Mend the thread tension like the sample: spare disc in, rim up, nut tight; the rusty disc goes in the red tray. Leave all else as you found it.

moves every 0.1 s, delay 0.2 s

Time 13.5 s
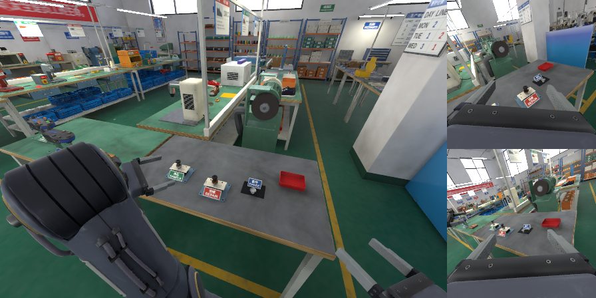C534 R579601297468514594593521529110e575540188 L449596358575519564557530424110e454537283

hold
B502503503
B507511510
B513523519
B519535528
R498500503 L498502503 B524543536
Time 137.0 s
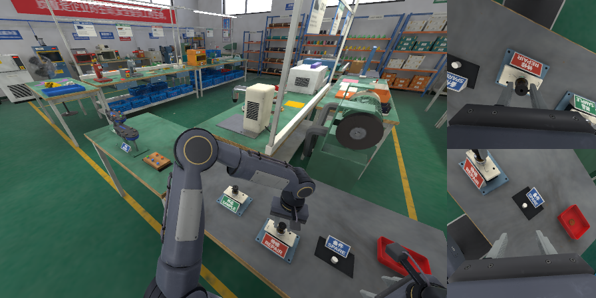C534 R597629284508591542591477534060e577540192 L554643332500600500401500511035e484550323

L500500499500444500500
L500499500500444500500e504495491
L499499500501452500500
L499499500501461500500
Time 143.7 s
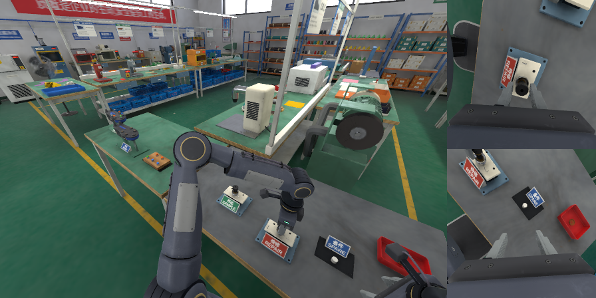C534 R597630284508591542591477534060e577540192 L554643332500600500521500598034e480559333

L499499499500443500500e504491489
L500500499500442500500
L499500500500443500500
L499499500500443500500
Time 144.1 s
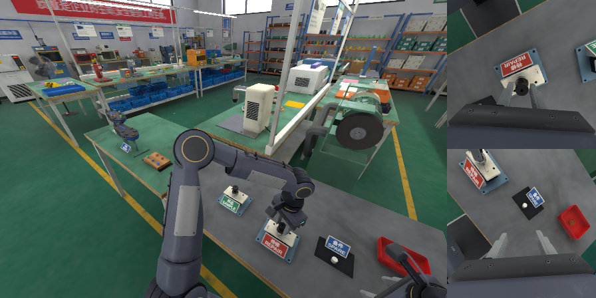C534 R597630284508591542591477534060e577540192 L554643332500600500441500581034e482554328

L499499499500444500500e504493490
L500499499500444500500
L499499499500444500500
L499499500500444500500
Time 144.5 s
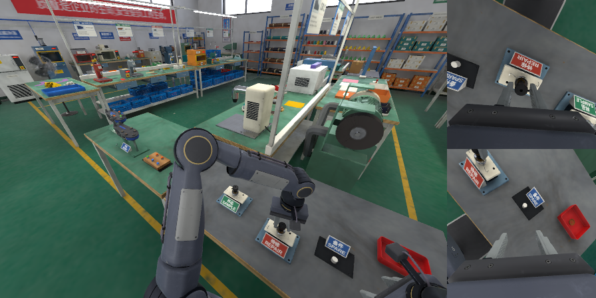C534 R597630284508591542591477534060e577540192 L554643332500600500400500510034e484550323

L499500500500444500500
L500500499501444500500e505494491
L500499499501451500500
L499499499500461500500
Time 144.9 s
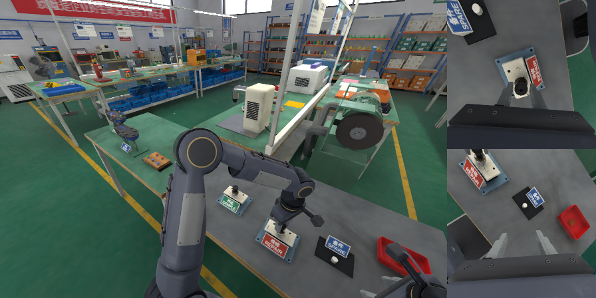C534 R597629284508591542591477534060e577540192 L554643332500600500425500433034e486547318

L499499500500478500500
L499499500500492500500
hold
L499500499500500500482
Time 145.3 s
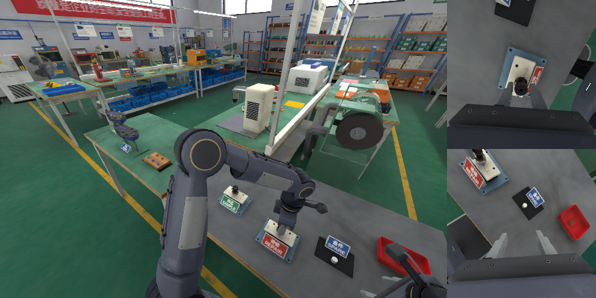C534 R597630284508591542591477534060e577540192 L554643332500600500463500407034e487547316

hold
hold
L499499500
L499499499
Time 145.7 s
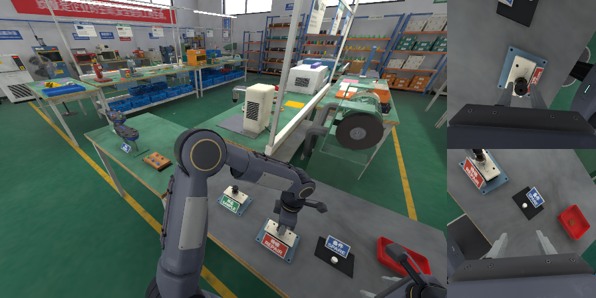C534 R597630284508591542591477534060e577540192 L554644332500600500464500407025e487547316

hold
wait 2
L499499499500515500500
L499499499500532500500
L499499499500545500500
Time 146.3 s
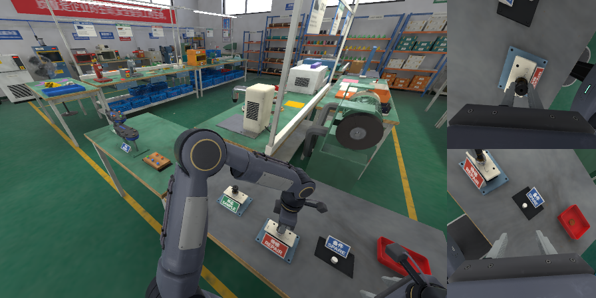C534 R597630284508591542591477534060e577540192 L554644332500600500456500410024e487547316

L499499499500552500500e494507512
L499499499500556500500
L499499499500557500500
L499499499500557500500
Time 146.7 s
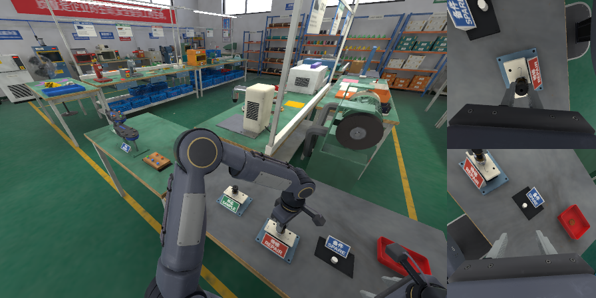C534 R597630284508591542591477534060e577540192 L554643332500600500407500462024e485549321

L499499499499557500500
L499499499499556500500e495510514
L499499499500556500500
L499499499500557500500
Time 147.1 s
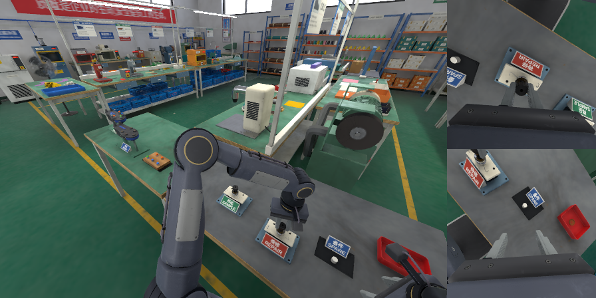C534 R597630284508591542591477534060e577540192 L554643332500600500410500543024e483552325

L499499499500557500500e495511514
L499499499500557500500
L499499499500558500500
L499499499500558500500
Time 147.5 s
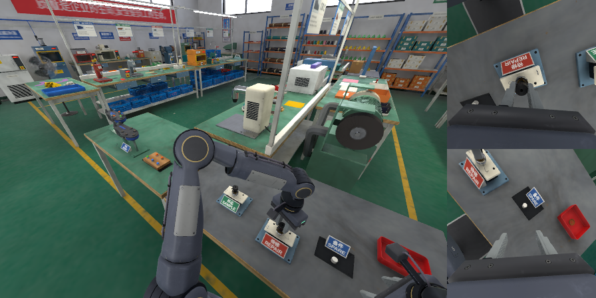C534 R597630284508591542591477534060e577540192 L554644332500600500471500596024e481557331

L499499499500558500500
L499499499500556500500e497514514
L499499499500557500500
L499499499500558500500
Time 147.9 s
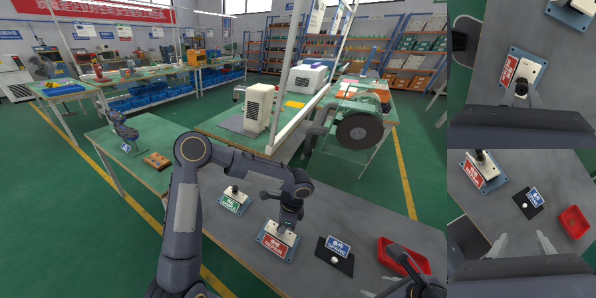C534 R597630284508591542591477534060e577540192 L554644332500600500551500586024e479561336

L499499499500558500500e498516513
L499499499500556500500
L499499499500557500500
L499499499500557500500e499517512
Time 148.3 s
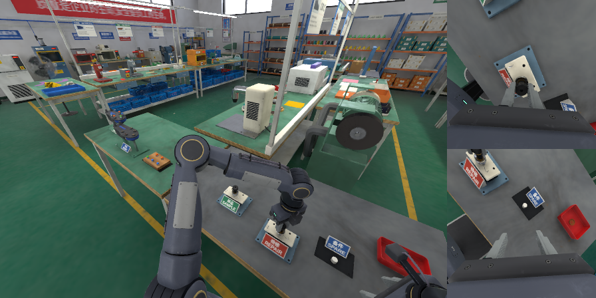C534 R597630284508591542591477534060e577540192 L554644332500600500598500519024e478568341

L499499499500557500500
L499499499500558500500
L499499499500555500500e501518510
L499499499500549500500
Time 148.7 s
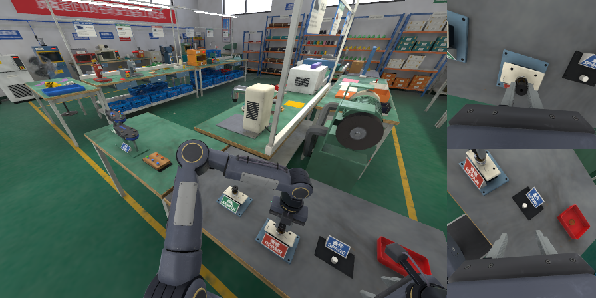C534 R597630284508591542591477534060e577540192 L554644332500600500580500440024e477574345

L499499499500539500510
L499499499500523500500
hold
hold
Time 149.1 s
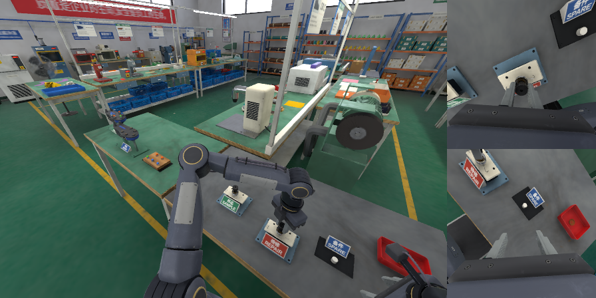C534 R597629284508591542591477534060e577540192 L554644332500600500535500406024e478579348

hold
hold
L499500499500498500500
L499499499500487500500
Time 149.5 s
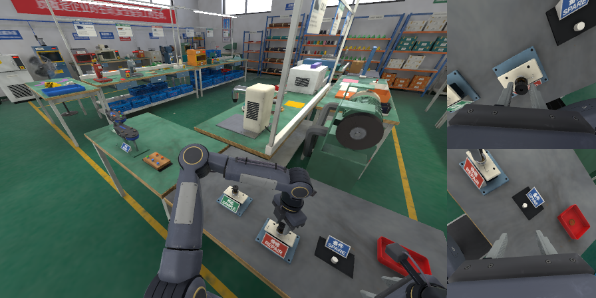C534 R597630284508591542591477534060e577540192 L554643332500600500535500406034e478579348

L500499499501473500500e501494497
L500499500501461500500
L500500499500453500500
L499499499500449500500
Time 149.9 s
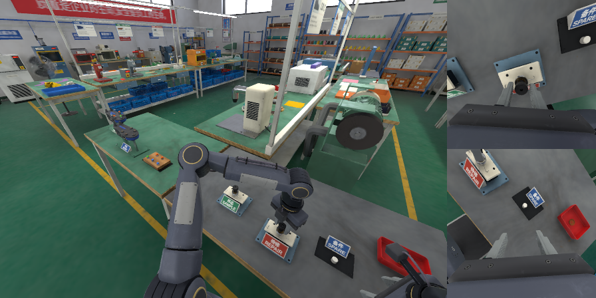C534 R597630284508591542591477534060e577540192 L554644332500600500564500424034e478577347

L499499500500449500500e500487492
L499499500500449500500
L499500500500448500500
L500499499500449500500
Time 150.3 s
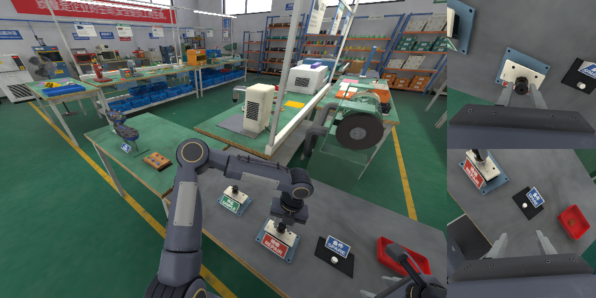C534 R597630284508591542591477534060e577540192 L554644332500600500599500488034e478570343

L500499499500450500500e502489491
L500499499500450500500
L499499500500449500500
L499499499500449500500
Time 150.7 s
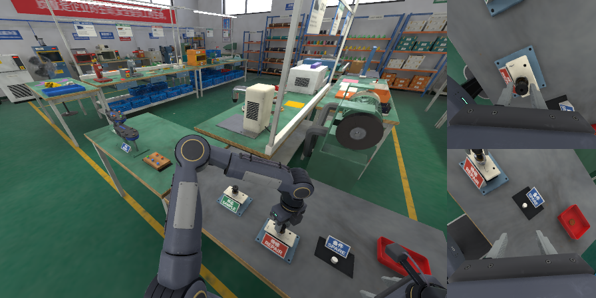C534 R597630284508591542591477534060e577540192 L554644332500600500581500559034e479564338

L499499499500448500500e503489490
L499499499500450500500
L499499500500450500500
L500500499500449500500
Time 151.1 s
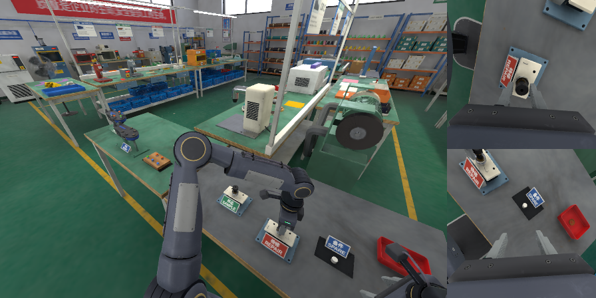C534 R597630284508591542591477534060e577540192 L554644332500600500519500598034e480559334

L500499499500451500500e504492491
L499499499500457500500
L499499500500465500500
L499500500500480500500
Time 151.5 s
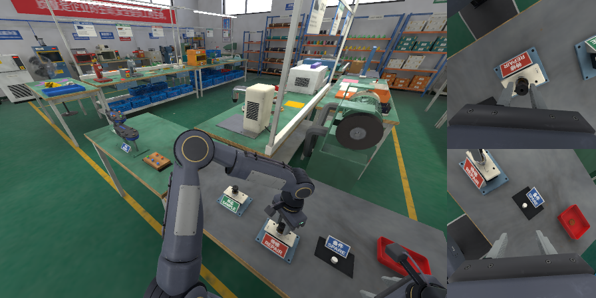C534 R597630284508591542591477534060e577540192 L554644332500600500450500587034e481555329

L500500499500493500500
hold
L499499499500501500479
hold
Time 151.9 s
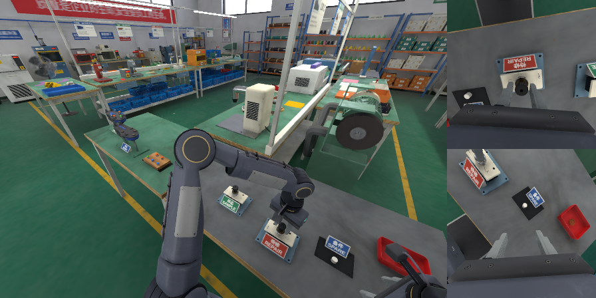C534 R597630284508591542591477534060e577540192 L554644332500600500435500576034e482554328

hold
hold
hold
hold
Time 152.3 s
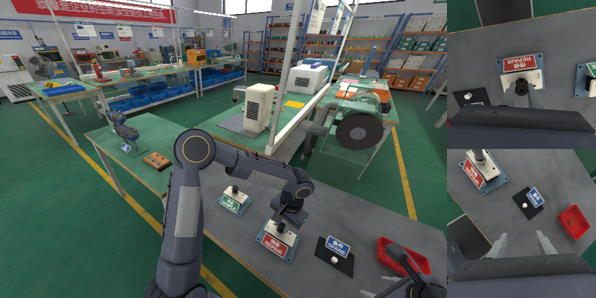C534 R597630284508591542591477534060e577540192 L554644332500600500436500577025e482554328

L500499499500513500500
L500499499500528500500
L500499499500540500500e497509511
L500499499500546500500
L500499499500550500500
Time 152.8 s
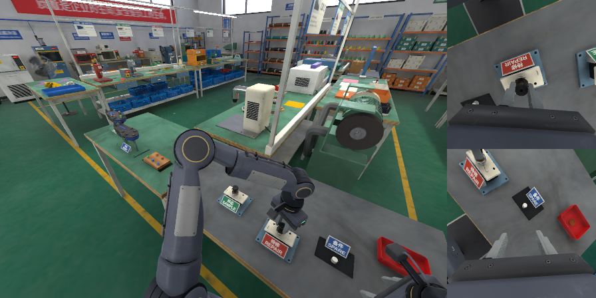C534 R597630284508591542591477534060e578540192 L554644332500600500466500594025e481556330

L500499499500551500500
L500499499500551499500e496513512
L500499499500550499500
L500499498500551500500
